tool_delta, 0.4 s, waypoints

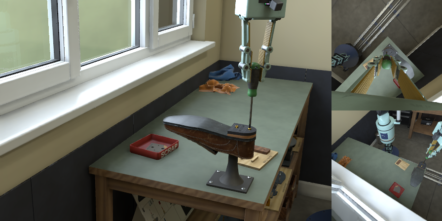R 265 284 1252, 0 100 2, -97 0 -25, 31. Base. Camera 1429, 1 31 95, 100 -2 0

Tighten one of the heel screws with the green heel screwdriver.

R499498502501501576469 B500500500
